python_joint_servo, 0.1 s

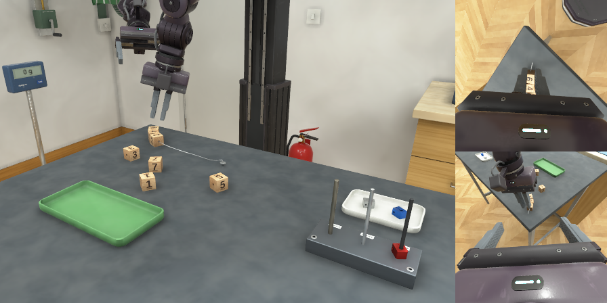R joints 7 69 -58 125 -4 -9 -144, 385 -84 166, 49 69 -52, 84 -53 10, 110. L joints 82 24 -125 93 -37 -14 -163, 461 60 52, 17 -19 -97, -64 72 -26, 14. Torso joints 930. Camera 1057 781 334, -71 -59 -39, -64 77 0
right.servo_j([0.131, 1.201, -1.004, 2.182, -0.070, -0.158, -2.512])
right.gripper.move(0.110)
left.servo_j([1.439, 0.424, -2.183, 1.624, -0.654, -0.240, -2.848])
left.gripper.move(0.014)
torso.move(0.930)

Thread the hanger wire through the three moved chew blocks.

left.servo_j([1.431, 0.418, -2.184, 1.611, -0.649, -0.239, -2.852])
